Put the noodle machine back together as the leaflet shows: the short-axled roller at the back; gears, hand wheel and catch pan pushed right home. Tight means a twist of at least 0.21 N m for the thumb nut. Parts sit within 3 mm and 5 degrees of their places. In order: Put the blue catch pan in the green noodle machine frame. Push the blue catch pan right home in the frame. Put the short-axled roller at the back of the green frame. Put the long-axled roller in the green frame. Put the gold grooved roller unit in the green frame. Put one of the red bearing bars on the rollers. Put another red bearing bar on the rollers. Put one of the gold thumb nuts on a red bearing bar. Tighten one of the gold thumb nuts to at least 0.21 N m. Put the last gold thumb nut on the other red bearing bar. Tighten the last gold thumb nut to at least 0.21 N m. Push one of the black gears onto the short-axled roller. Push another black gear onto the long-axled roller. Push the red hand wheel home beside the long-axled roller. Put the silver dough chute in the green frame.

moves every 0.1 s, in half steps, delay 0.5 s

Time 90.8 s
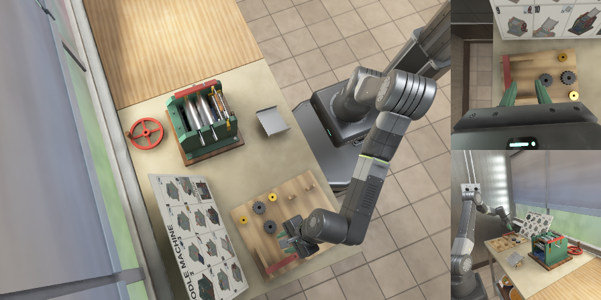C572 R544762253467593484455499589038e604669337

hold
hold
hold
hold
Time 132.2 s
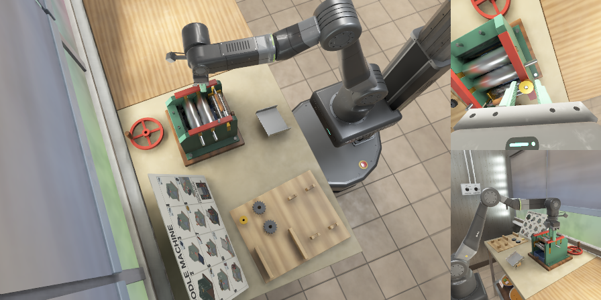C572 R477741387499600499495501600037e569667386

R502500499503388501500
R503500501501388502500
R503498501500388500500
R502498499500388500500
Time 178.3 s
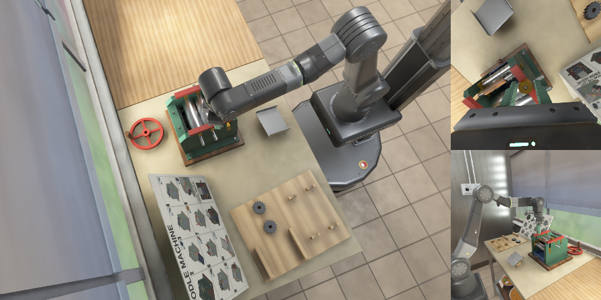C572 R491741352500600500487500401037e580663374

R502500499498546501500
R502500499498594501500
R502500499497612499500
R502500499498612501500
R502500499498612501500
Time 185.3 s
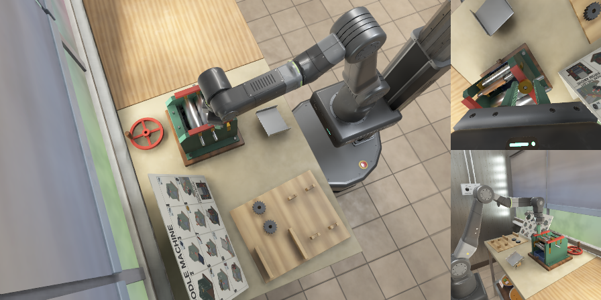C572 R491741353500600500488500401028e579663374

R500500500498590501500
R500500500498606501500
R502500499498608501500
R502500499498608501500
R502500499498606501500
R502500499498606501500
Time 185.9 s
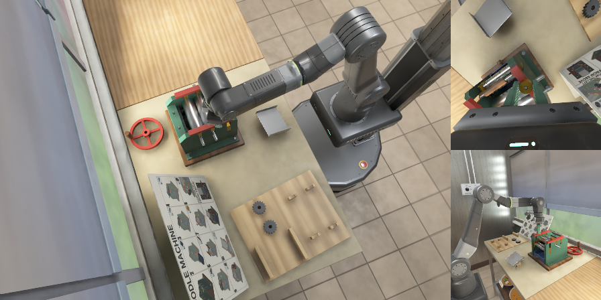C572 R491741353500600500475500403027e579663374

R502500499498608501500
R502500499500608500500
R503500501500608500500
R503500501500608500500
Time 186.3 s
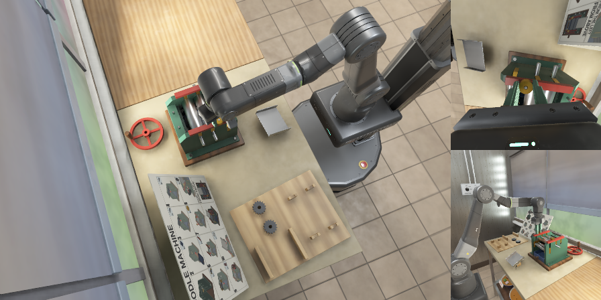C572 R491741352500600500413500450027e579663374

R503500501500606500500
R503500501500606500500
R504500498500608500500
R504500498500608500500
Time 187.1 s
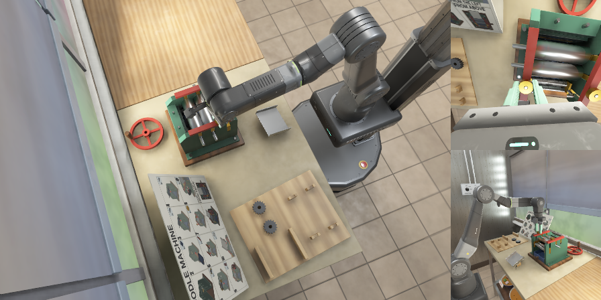C572 R491741353500600500444500583027e579663374

R504500498498606501500
R504500498498598501500
R503500496498588501500
R503500496498574501500
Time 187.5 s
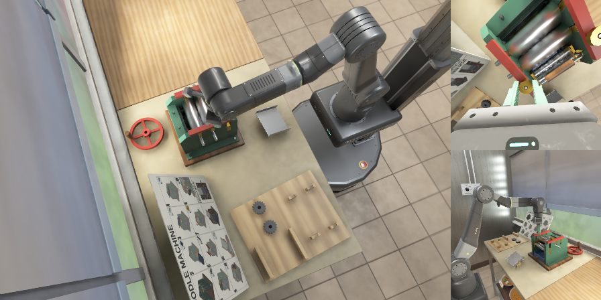C572 R491741353500600500521500598027e579663374

R503500496498560501500
R502500499498538501500
hold
hold
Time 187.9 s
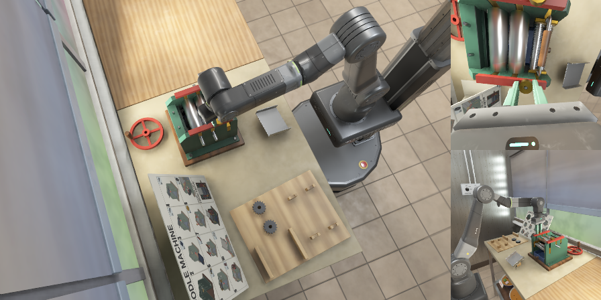C572 R491741353500600500588500548027e579663374

hold
hold
R503500501500502500511
hold
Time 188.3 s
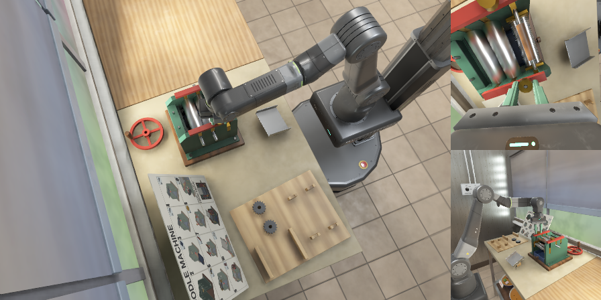C572 R491741352499600500600501510029e579663374

hold
hold
R501498502
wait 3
R505468497500496500500
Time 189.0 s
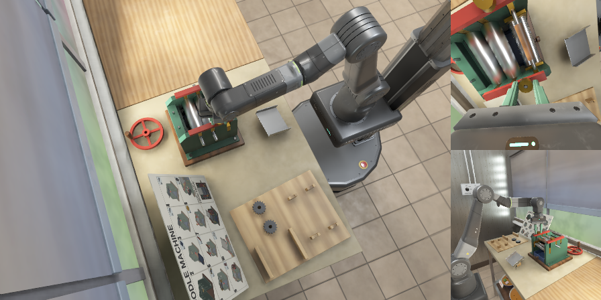C572 R491742352499600500600501507040e579663374

R511442495501488502524
R520448490501476502500
R526472485502468504500
R529486482502464504500
R531490481502462504500
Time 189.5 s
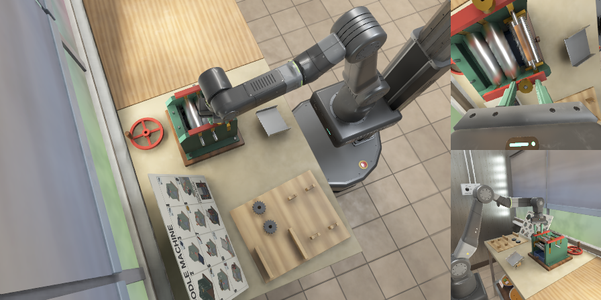C572 R491742352499600500600501506040e579663374

R529494482502462504500
R528492480502462504500
R529492482502464504500
R529492482502464504500
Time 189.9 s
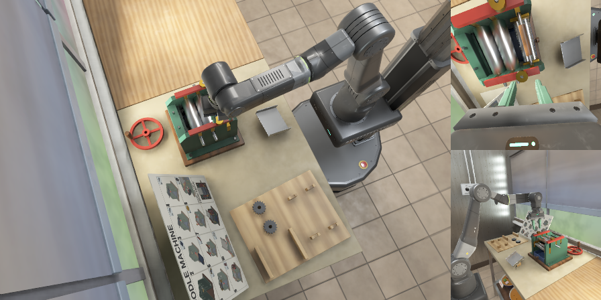C572 R494732350498600500598502522040e584660375

R529494482502462504500
R528492480500462504500
R531492481500464504500
R530494479502464504500
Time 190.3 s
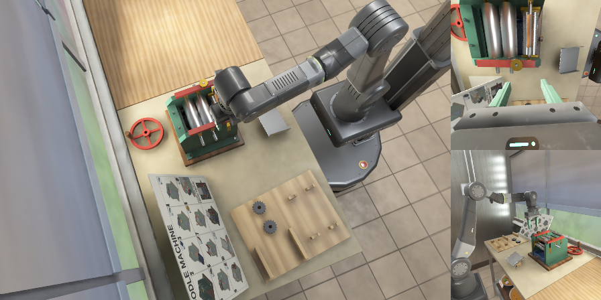C572 R500731346495600501587504548064e590658375

R529496477502462504500
R528498475502462504500
R529500473502462504500
R529502468501462506500
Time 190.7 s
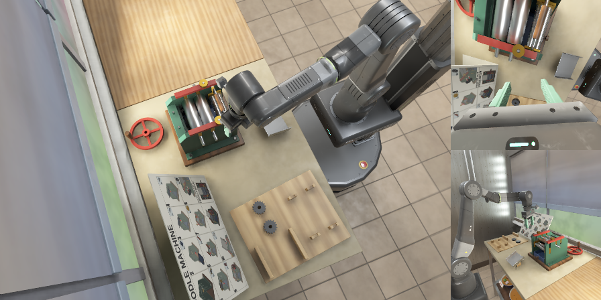C572 R506730342492600500573506568064e596656376

R530506466501464506500
R530508461502464504500
R529514455502464504500
R528522449500464504500
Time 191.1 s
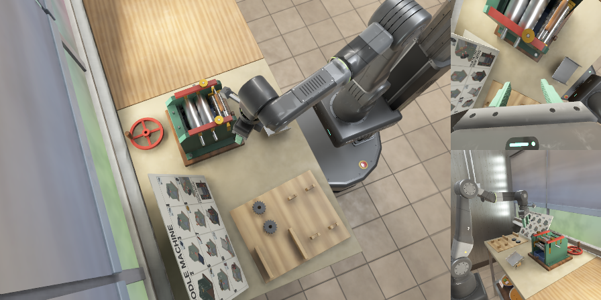C572 R512729337489599498548507588064e601655377

R526526448500468504500
R520528450500474504500
R514522460500482504500
R511520468499488503500
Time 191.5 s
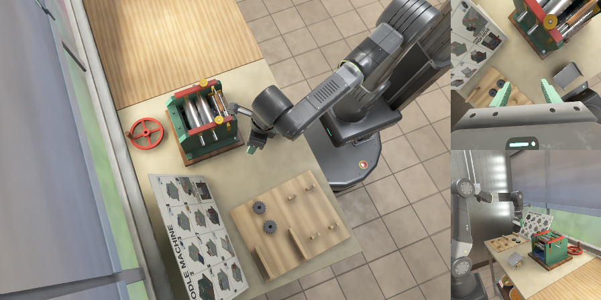C572 R519730329486599496522507597064e605654377

R512532456497484504500
R515546439498478505500
R516556432500472509500
R514560438498466510500
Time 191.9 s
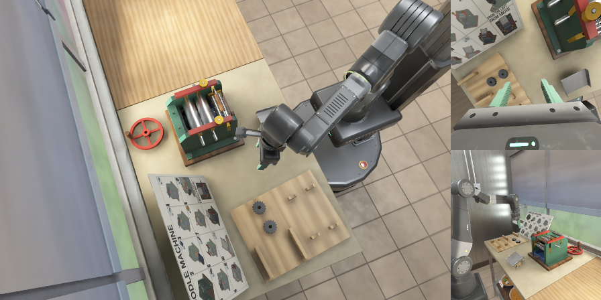C572 R524736318484598493498506600064e606654374

R512558452498464510500
R509554464498464510500
R506550475498462510500
R503546483498462510500
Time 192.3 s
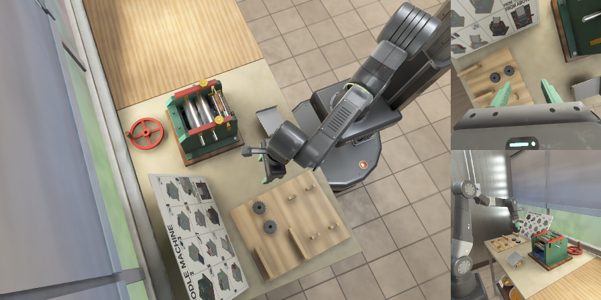C572 R526743307482598491485507599064e604656369

R503546488498464510500
R504550489498466510500
R499552489499468507500
R497552488499474507500
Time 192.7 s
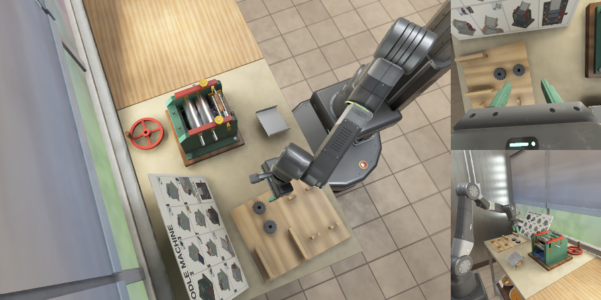C572 R529754297479597486462505593064e602658362

R496542491500486504500
R497526495
R496512497
hold
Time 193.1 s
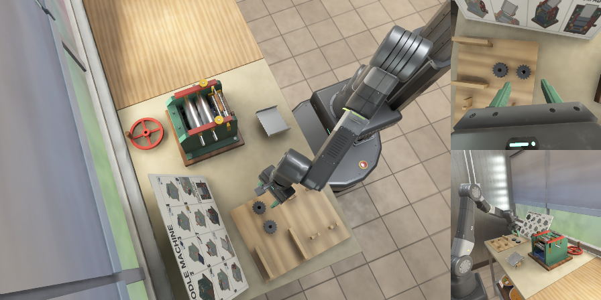C572 R530767293476595478436502577064e600660358

hold
hold
hold
hold
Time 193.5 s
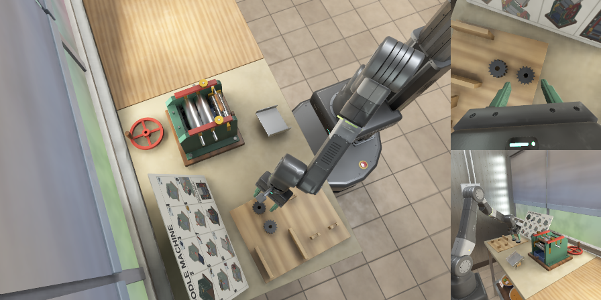C572 R529776290476594475427500568064e596663353

R502498504
hold
hold
R499498503
hold
R501498502
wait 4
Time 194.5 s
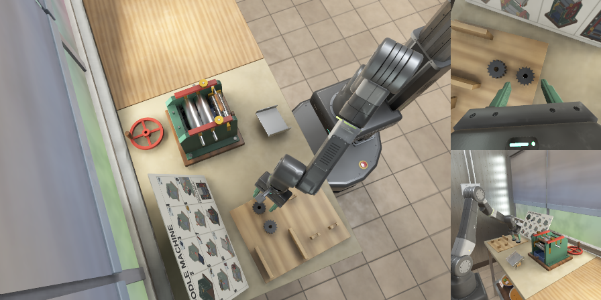C572 R528776290476594475427500568064e596663353

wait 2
R493516495500498500500
R487532486
R486536485
R490528489498500501500
R495520494
R496516497
hold
R501502502
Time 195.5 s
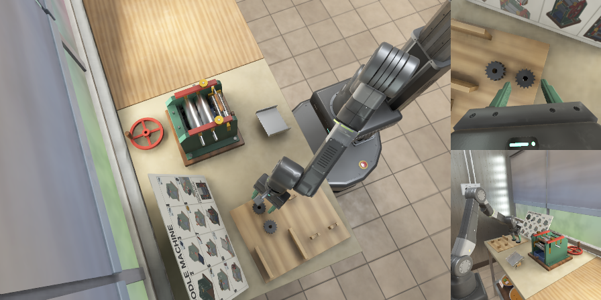C572 R527779289477594475426500568064e594665350

R501498502500500500460
R501498502500500500460
R501498502500500500460
hold
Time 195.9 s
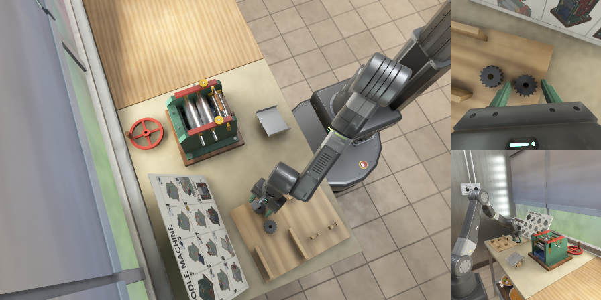C572 R525785287477594475426500568064e591668346

R501498502500500500460
R501498502500500500490
R501498502500500500490
R501498502498500501490
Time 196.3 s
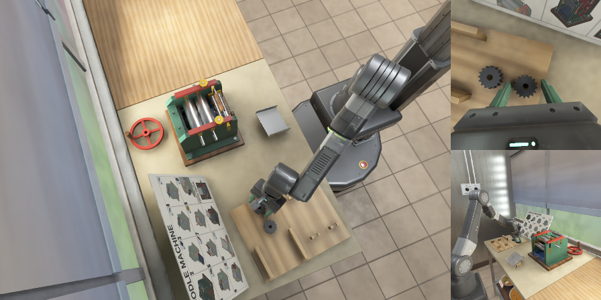C572 R525786287477594475426500568056e591668346

hold
R501498502500500500500
hold
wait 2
R496470506503500501500
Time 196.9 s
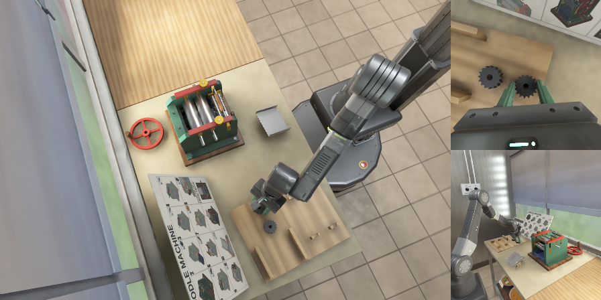C572 R525786287476594474426500568044e591668346

R491446513511500504500
R478446524520500508500
R469466533530500512500
R463478538534500515500
R465482537534500515500
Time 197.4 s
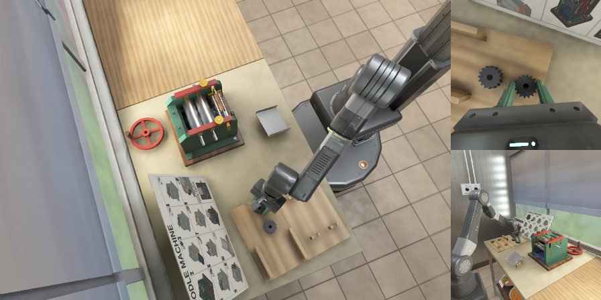C572 R525786287477594475426500568044e591668346

R465482537534502515500
R463480538536502516500
R463480538536500516500
R465482537536500514500
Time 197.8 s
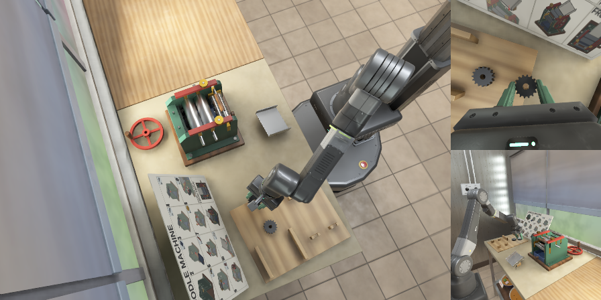C572 R520776291472595488427487566044e592667348

R466480536533500513500
R469482533530500512500
R476484525523500511500
R482488518518500509500
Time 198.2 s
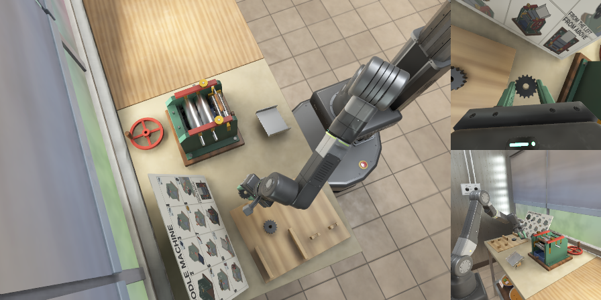C572 R511772300460590516430459559044e590669345

R480486523520500508500
R474482528528500511500
R467480534531500514500
R466478534534502515500
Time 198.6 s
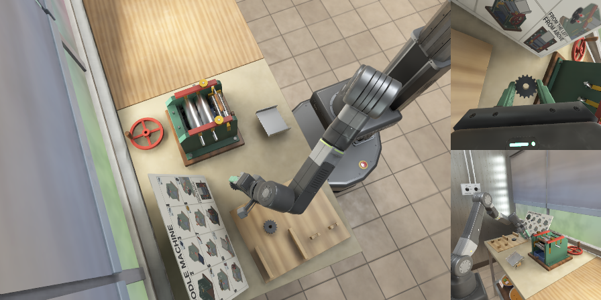C572 R504769306452580536435441547044e587673341

R466476534534502515500
R465476533536500514500
R466476534536500514500
R466476534536500514500
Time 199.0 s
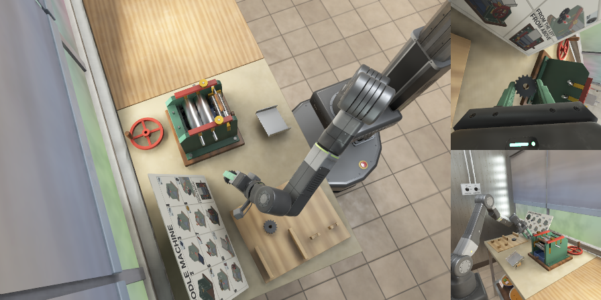C572 R499766311447569549440429535044e584676338

R466476534534500515500
R466476534534500515500
R465476539531500514500
R467480542528500511500
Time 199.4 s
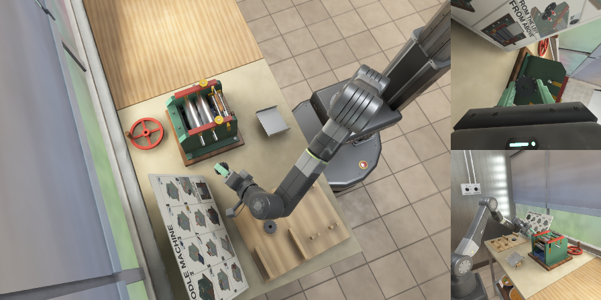C572 R491761318441549564448416516044e579681335

R478486537516500506500
R489496528
R497498517501500502500
hold
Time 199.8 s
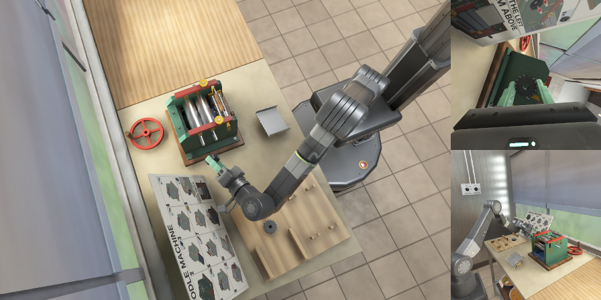C572 R483756325437525574457410494044e572687333

hold
hold
hold
hold
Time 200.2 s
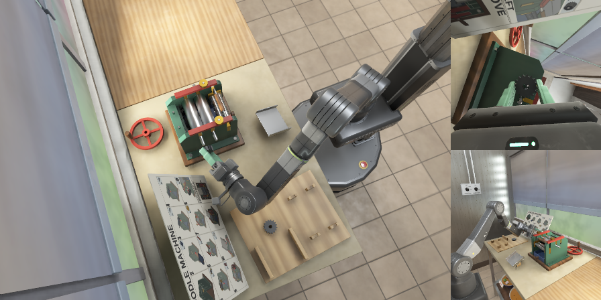C572 R479755332436515576460410485044e568689335

hold
R500498504
R497496508500502500500
R496496511
R497498512
R497498512
R497496512
R497496512
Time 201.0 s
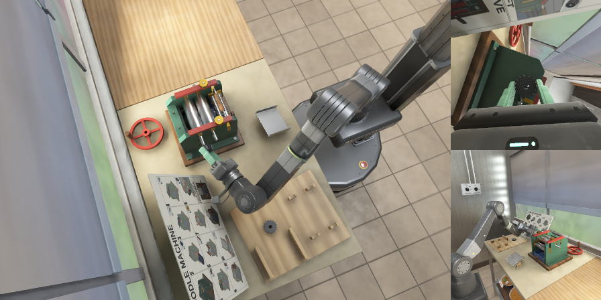C572 R478755333437515576461409485044e567689336

R497498512
R497498512
R497498512
R497498512
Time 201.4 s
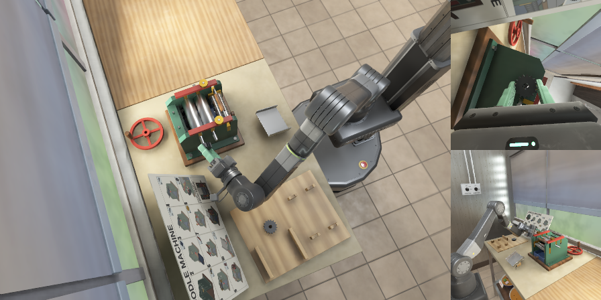C572 R477754334437515576460409485044e567689337

R499498512
R499498512
R497498512
R497498512
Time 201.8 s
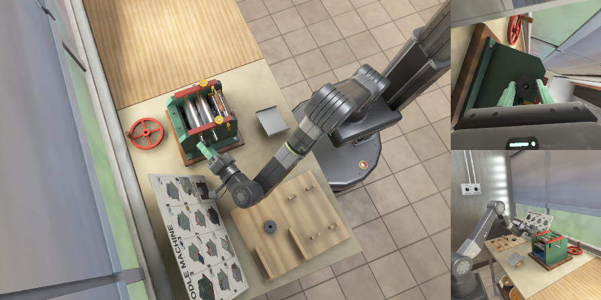C572 R477754337437515576460409485044e566688338

R497498512
R497498512
R497498512
R496498511
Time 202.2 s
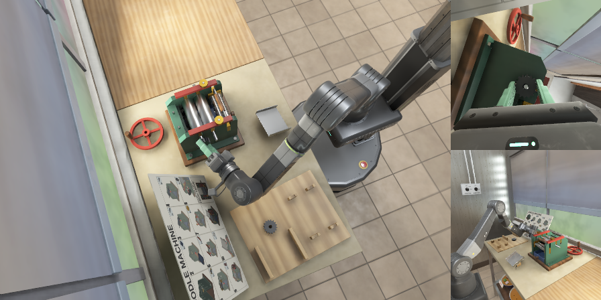C572 R476754339437515576460409485044e565687339

R496498511
R498498510
R498498510
hold
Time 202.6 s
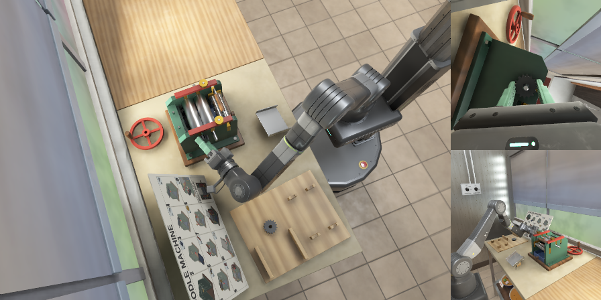C572 R475754341437515576460409485044e565687341

hold
R502498504500500500500
hold
hold
R500498504
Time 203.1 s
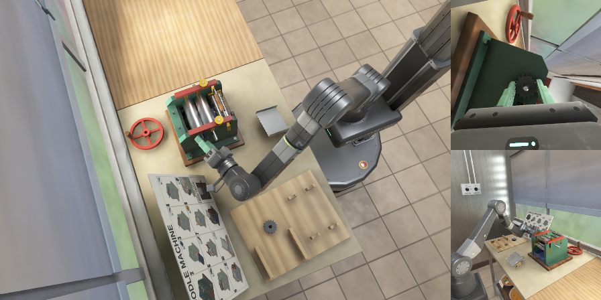C572 R474754342437515576461409485044e565687341

R501498502500500500500
hold
hold
hold
R501498502500500500512
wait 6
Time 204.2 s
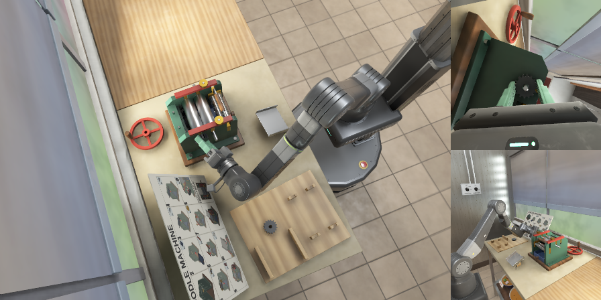C572 R474754342437515576460410484044e565687341

hold
R522494481498502501500
R544490457498502501508
R560492440496500500500
R566502435492500497500
R573512431486500494500
R575518430480500490500
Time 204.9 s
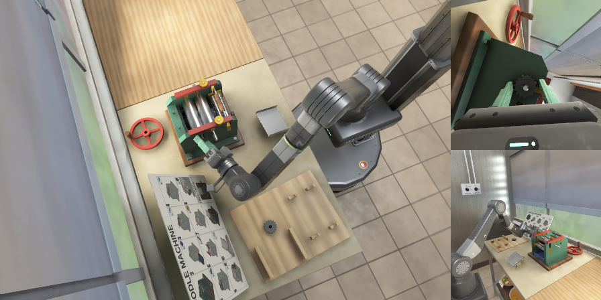C572 R474754342436515576460410484056e565687341

R564518436472498487500
R549516441466498485500
R535512448464498484500
R525510455464498484500
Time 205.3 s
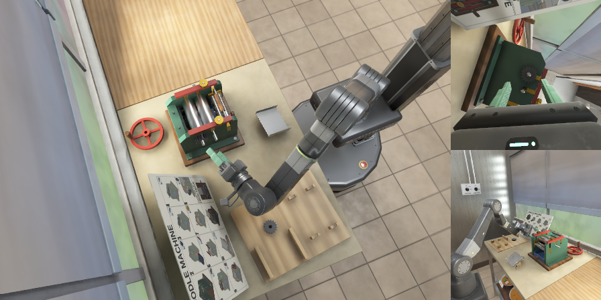C572 R488754328437519575459409489064e572685335

R518508460465498483500
R516504464468496484500
R513502472475498490500
R510500480480498492500
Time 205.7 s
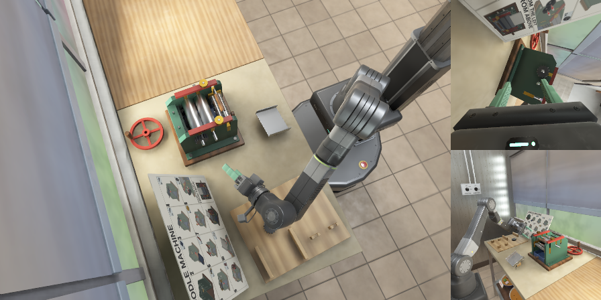C572 R500758314439540568451413507064e582682331

R509504478477498489500
R513504472470498488500
R517504465466498485500
R520504464465496483500
